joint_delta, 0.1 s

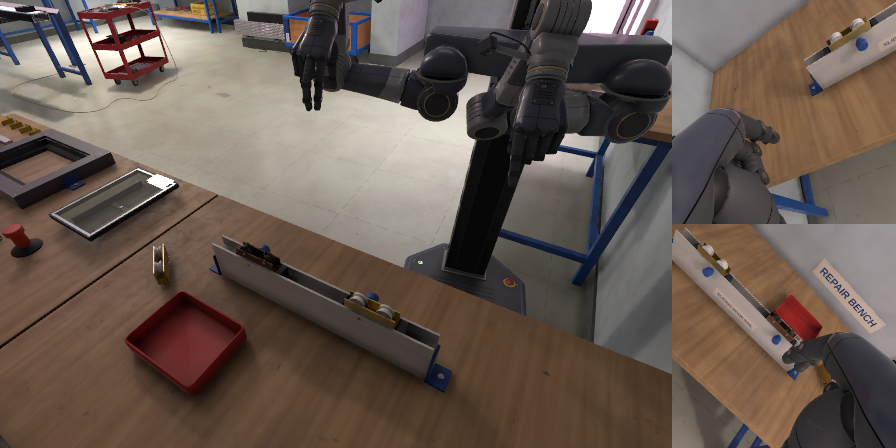R joints 86 103 -33 86 97 -110 10, 366 -422 305, 0 0 -100, 100 0 0, 96, tips 15 -12 123, 24 105 124, 6 106 125, -10 40 66, -22 39 60. L joints -75 91 36 89 -81 -108 -9, 427 -38 241, 0 0 -100, -100 0 0, 72, tips 15 12 123, 16 -106 124, 6 -44 74, -10 -40 66, -21 -39 60. Torso joints 417. Base. Camera 1051 -141 575, -71 -27 -65, -34 94 -2

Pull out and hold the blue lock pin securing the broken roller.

R500501501501501499502500t500500500i499500500m500500500r500499500l501500500 L500501500502499499498499t500500500i500500500m501500501r500500500l500500501 B538459502
